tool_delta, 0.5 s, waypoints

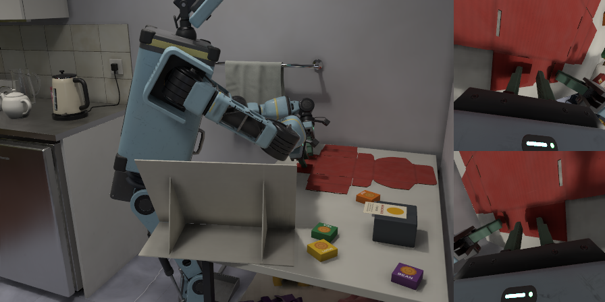R 303 609 1638, 39 81 44, -26 56 -78, 30. L 345 609 1746, 2 81 -59, -28 -56 -78, 30. Base. Camera 641, -1 32 95, 100 3 0

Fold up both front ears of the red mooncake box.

R509506454475501494510 L508495457524500505510 B499500500
